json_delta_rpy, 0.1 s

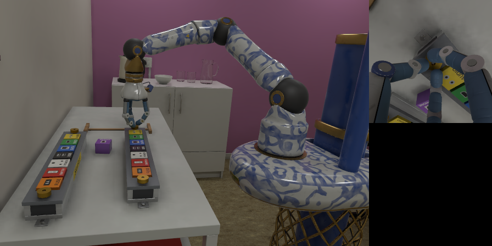R 496 -243 923, 0 -1 -100, -25 97 -1, 14, tips 0 -11 142, 19 -7 143, -5 14 142. Base. Camera 601 731 1214, -28 -92 -28, -96 27 6

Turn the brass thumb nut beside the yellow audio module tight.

{"arm": {"position": {"x": -0.4, "y": 0.1, "z": 1.8}, "grip": 0.18, "thumb": {"thumb_x": 0.0, "thumb_y": -5.2, "thumb_z": 1.7}, "index": {"index_x": 7.4, "index_y": 4.4, "index_z": 3.4}, "middle": {"middle_x": -7.1, "middle_y": 3.5, "middle_z": 2.8}}}
